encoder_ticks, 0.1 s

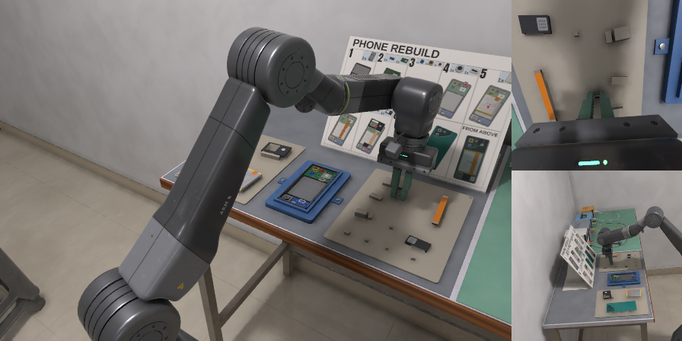R joints 14 52 54 -1 79 -13, 646 -217 14, -9 0 -100, 0 100 0, 11. Torso joints 381. Base. Camera -126 -405 602, 65 50 -57, 58 -82 -6
2206,2636,2665,2033,2949,1895,11,381,0,0,2048

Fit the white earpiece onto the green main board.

2206,2632,2662,2033,2957,1894,9,381,0,0,2048
